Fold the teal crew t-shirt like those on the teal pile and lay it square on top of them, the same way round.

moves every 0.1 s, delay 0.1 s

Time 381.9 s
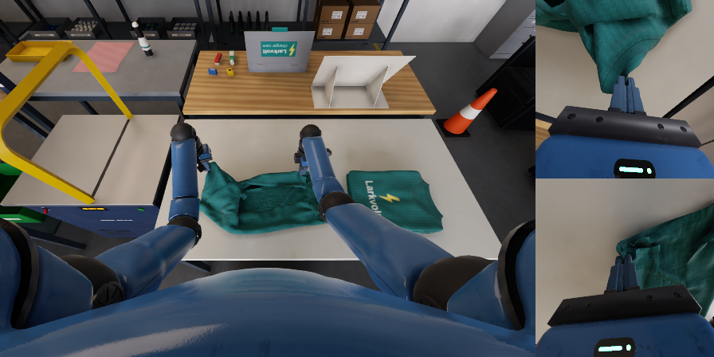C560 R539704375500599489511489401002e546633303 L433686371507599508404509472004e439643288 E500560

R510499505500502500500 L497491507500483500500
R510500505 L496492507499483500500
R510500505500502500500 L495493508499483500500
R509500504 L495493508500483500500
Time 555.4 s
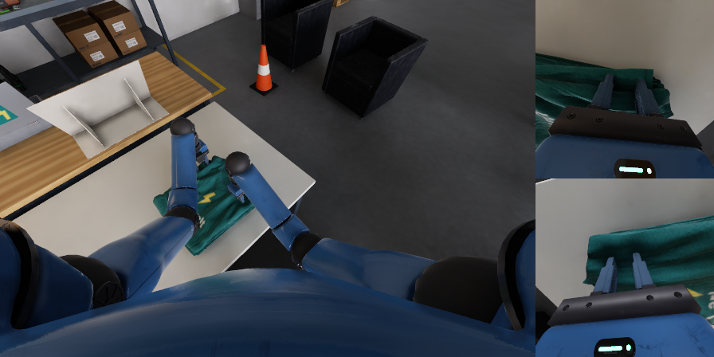C560 R476687336500600500429500430030e526644277 L427687372500600500571500570040e438640294 E500560

L503502497
L503502497
L503502497
L503502497
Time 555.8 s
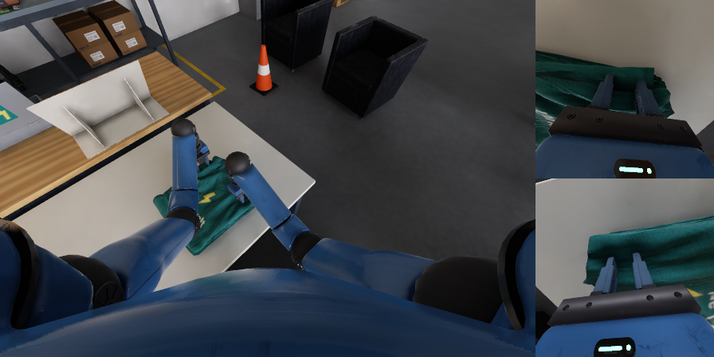C560 R476687336500600500429500430030e526644277 L428687371500600500571500570040e438640293 E500560

hold
L501503498
hold
L501502499
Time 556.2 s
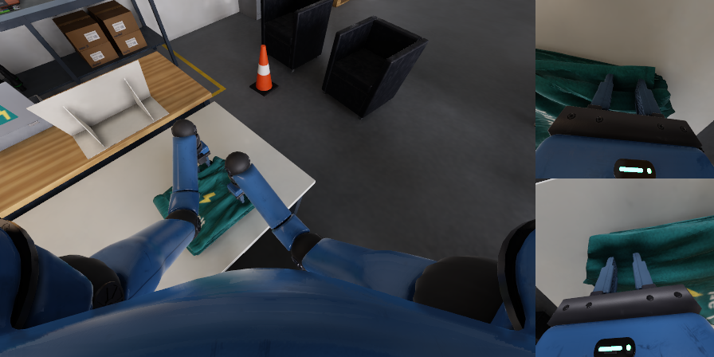C560 R476687336500600500429500430030e526644277 L429687371500600500571500570040e438641292 E500560

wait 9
L500499499
L500497500
L498496502
L497495503
L495495505
